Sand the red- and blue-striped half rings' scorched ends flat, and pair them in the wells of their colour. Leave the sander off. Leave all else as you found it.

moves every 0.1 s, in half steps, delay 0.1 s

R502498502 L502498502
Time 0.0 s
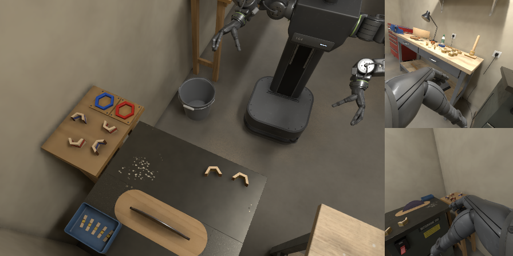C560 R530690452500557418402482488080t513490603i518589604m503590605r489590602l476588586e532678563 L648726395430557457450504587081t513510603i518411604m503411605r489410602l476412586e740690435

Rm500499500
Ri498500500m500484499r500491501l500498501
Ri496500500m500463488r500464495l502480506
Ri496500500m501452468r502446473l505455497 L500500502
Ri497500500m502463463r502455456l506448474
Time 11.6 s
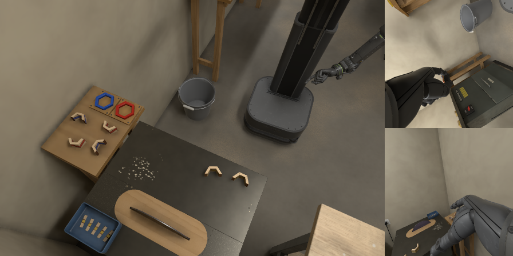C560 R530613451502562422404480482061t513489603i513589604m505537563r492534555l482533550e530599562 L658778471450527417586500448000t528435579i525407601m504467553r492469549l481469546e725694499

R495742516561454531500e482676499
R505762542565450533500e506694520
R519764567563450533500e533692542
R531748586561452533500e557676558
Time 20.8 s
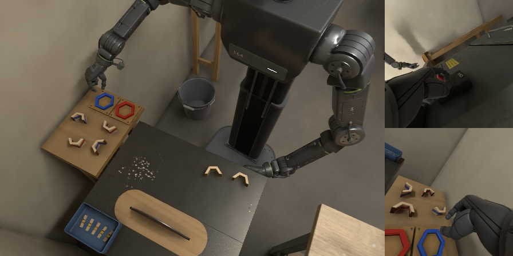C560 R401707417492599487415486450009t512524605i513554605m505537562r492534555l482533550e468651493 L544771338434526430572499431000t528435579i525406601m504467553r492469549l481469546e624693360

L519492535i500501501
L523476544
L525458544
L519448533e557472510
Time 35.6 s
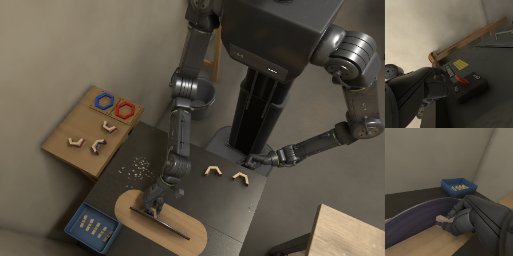C560 R462734301504587450402495482000t514532604i513548605m506538552r491536547l482535543e488689403 L549761346434526430572500431000t528435579i524408602m504467553r492469549l481469546e637687363

R500502500
hold
hold
hold
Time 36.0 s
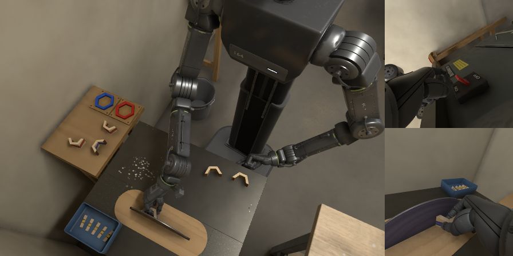C560 R462734301504587450402495482000t514532604i513548605m506538552r491536547l482535543e488689402 L548761346434526430572500431000t528435579i524408602m504467553r492469549l481469546e637687363

hold
R498502500
hold
hold
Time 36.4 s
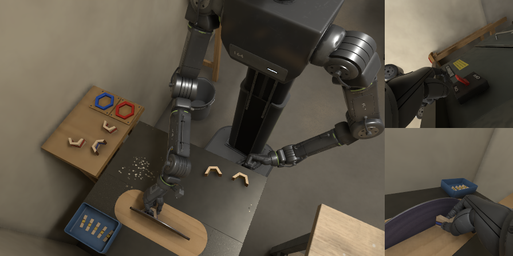C560 R461734301504587450402495482000t514532604i513548605m506538552r491536547l482535543e488689402 L548761346434526430572500431000t528435579i524408602m504467553r492469549l481469546e637687363

R500502500
hold
hold
hold
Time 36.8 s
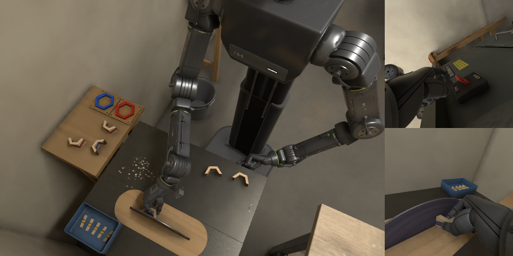C560 R461734301504587450402495482000t514532604i513548605m506538552r491536547l482535543e488688402 L548761346434526430572500431000t528435579i524408602m504467553r492469549l481469546e637687363

hold
hold
hold
Rt499515494
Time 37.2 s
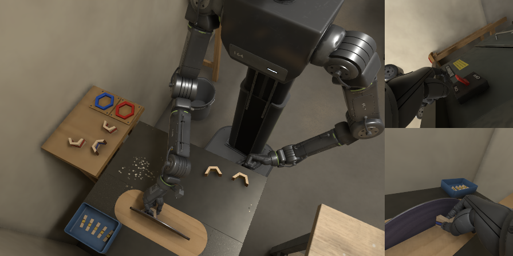C560 R461734301504587450402495482000t514532604i513548605m506538552r491536547l482535543e488688402 L548761346434526430572500431000t528435579i524408602m504467553r492469549l481469546e637687363

hold
hold
hold
hold
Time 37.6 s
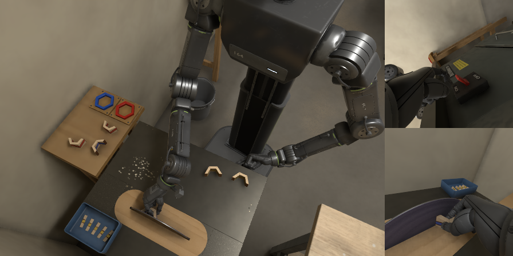C560 R461734301504587450402495482000t513532604i513548605m506538552r491536547l482535543e488688402 L548761346434526430572500431000t528435579i524408602m504467553r492469549l481469546e637687363

hold
hold
hold
hold
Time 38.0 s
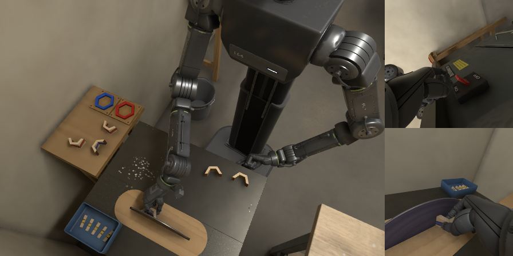C560 R461734301504587450402495482000t513532604i513548605m506538552r491536547l482535543e488688402 L548761346434526430572500431000t528435579i524408602m504467553r492469549l481469546e637687363

R500502500
hold
hold
R498502500
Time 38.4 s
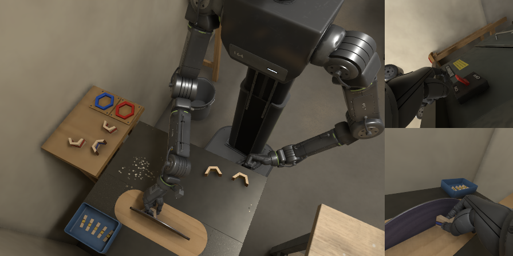C560 R461734301504587450402495482000t513532604i513548605m506538552r491536547l482535543e488688402 L548761346434526430572500431000t528435579i524408602m504467553r492469549l481469546e637687363

hold
hold
hold
hold
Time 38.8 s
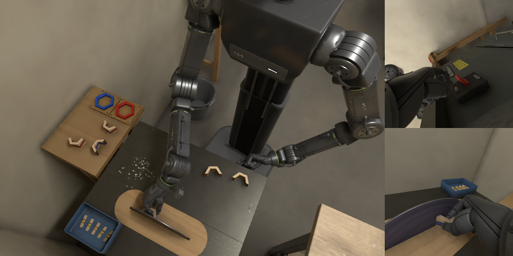C560 R461734301504587450402495482000t513532604i513548605m506538552r491536547l482535543e488688402 L548761346434526430572500431000t528435579i524408602m504467553r492469549l481469546e637687363

hold
hold
hold
hold
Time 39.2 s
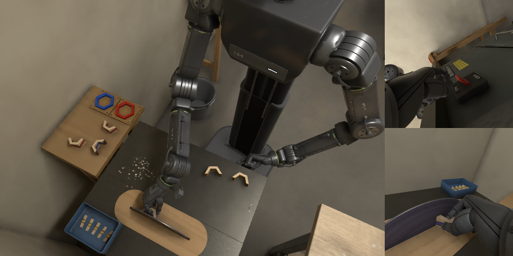C560 R461734301504587450402495482000t513532604i513548605m506538552r491536547l482535543e488688402 L548761346434526430572500431000t528435579i524408602m504467553r492469549l481469546e637687363

hold
R504502502500504500500
R506502504500508500500
R509498509500512500500
